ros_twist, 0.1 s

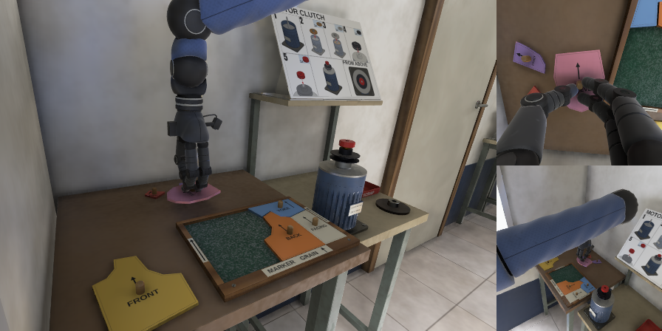R 868 -124 71, 0 0 -100, -97 26 0, 2, tips 0 -14 177, 15 13 179, -15 7 176. Camera 383 280 337, 57 -75 -32, -78 -62 6

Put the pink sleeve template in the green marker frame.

twist: {linear: {x: -0.165, y: -0.016, z: 0.004}, angular: {x: 0.04, y: 0.00, z: 1.33}}
gripper: {position: 0.000}
thumb: {thumb_x: 0.000, thumb_y: 0.000, thumb_z: 0.000}
index: {index_x: 0.000, index_y: 0.000, index_z: 0.000}
middle: {middle_x: 0.000, middle_y: 0.000, middle_z: 0.000}
